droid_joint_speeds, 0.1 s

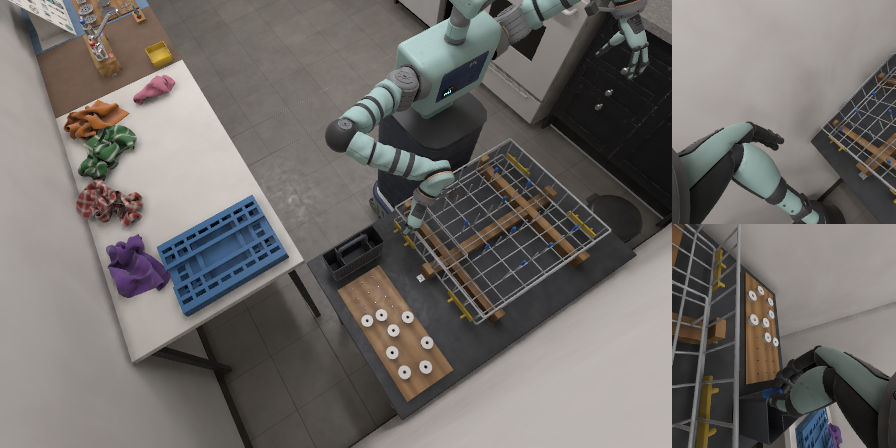R joints 93 94 -93 122 105 -120 134, 404 -443 1045, -27 -21 -94, 61 -79 0, 4, tips 12 31 104, 20 47 105, 6 48 105. L joints 140 69 -85 97 140 -110 94, 437 151 1366, 0 0 -100, -100 0 0, 81, tips 13 10 103, 18 -89 104, 3 -90 105. Torso joints 276. Base. Camera 773 -806 2101, -42 16 -89, 52 85 -10

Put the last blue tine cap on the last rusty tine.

[0.35, -0.34, -0.01, 0.47, 0.47, -0.44, 0.62, 1.00, 0.000, 0.000, 0.000, 0.000, 0.000, 0.000, 0.000, 0.000, 0.000, 0.00, 0.00, 0.00, 0.00, 0.00, 0.00, 0.00, 0.00, 0.000, 0.000, 0.000, 0.000, 0.000, 0.000, 0.000, 0.000, 0.000, 0.001, 0.000, 0.000, 0.00]
